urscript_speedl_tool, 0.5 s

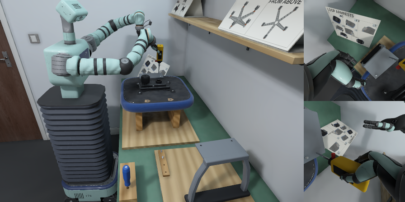R 59 332 1317, 71 68 16, -23 1 97, 34, tips 26 15 106, 18 64 107, 3 60 107. L -72 315 1417, 8 73 -67, 9 -68 -73, 52, tips 12 -7 104, 18 -72 105, 3 -71 105. Base. Camera 767, 0 48 88, 100 0 0

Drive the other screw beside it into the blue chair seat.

speedl(in_tool([0.125, 0.037, -0.131, -0.04, -0.03, -0.39]), a=5) # right
rq_move(195) # right
set_thumb([0.000, 0.000, 0.000]) # right
set_index([0.000, 0.000, 0.000]) # right
set_middle([0.000, 0.000, 0.000]) # right
speedl(in_tool([0.000, 0.000, 0.000, 0.00, 0.00, 0.00]), a=5) # left
rq_move(92) # left
set_thumb([0.000, 0.000, 0.000]) # left
set_index([0.000, 0.000, 0.000]) # left
set_middle([0.000, 0.000, 0.000]) # left
set_base([0.000, 0.000, 0.000])
